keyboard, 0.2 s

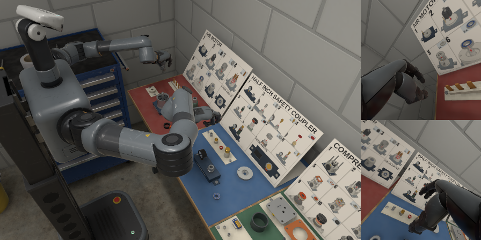R 105 869 833, 24 96 15, 90 -28 33, 78, tips 17 -1 123, 28 94 125, 6 94 125, -13 40 67. L -82 921 1326, 6 95 31, -55 29 -78, 9, tips 17 -29 124, 25 -64 125, 6 -44 75, -13 -40 67. Base. Camera 1861, 0 71 70, 100 0 0

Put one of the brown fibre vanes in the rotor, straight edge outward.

R> d27 r3 s39 k1 e3 l2 L> d10 f12 s4 j1
